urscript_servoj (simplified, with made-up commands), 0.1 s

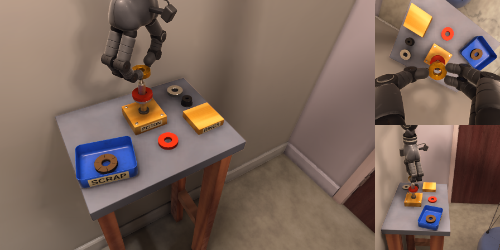R joints 121 14 -122 88 -67 31 59, 837 -19 151, 0 -1 -100, -22 97 -1, 32, tips 0 -29 159, 15 26 160, -15 26 160. Torso joints 599. Camera 428 280 476, 47 -54 -70, -72 -69 5
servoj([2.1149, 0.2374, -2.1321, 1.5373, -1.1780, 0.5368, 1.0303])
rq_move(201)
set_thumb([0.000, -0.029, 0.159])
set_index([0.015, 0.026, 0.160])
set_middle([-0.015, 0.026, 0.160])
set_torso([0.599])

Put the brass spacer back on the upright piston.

servoj([2.1011, 0.2388, -2.1325, 1.5394, -1.1728, 0.5234, 1.0341])
rq_move(225)
set_thumb([0.000, -0.023, 0.157])
set_index([0.015, 0.022, 0.159])
set_middle([-0.015, 0.021, 0.158])
